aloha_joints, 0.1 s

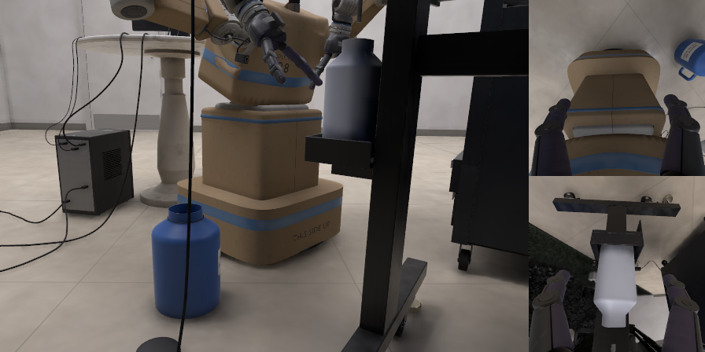R joints -28 93 70 128 -67 -9 31, 503 -420 572, 66 11 -74, -17 99 0, 126, tips 0 -74 146, 0 74 147. L joints 146 -11 -91 97 -72 42 -65, 295 -20 567, -22 0 -97, 0 -100 0, 126, tips 0 75 146, 0 -74 147. Torso joints 27. Camera 968 -1010 547, -67 71 -22, 73 69 2
[2.542, -0.189, -1.592, 1.698, -1.253, 0.731, -1.141, 1.00, 0.000, 0.075, 0.146, 0.000, -0.074, 0.147, -0.480, 1.630, 1.217, 2.228, -1.172, -0.162, 0.534, 1.00, 0.000, -0.074, 0.146, 0.000, 0.074, 0.147, 0.027]

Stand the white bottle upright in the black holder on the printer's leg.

done
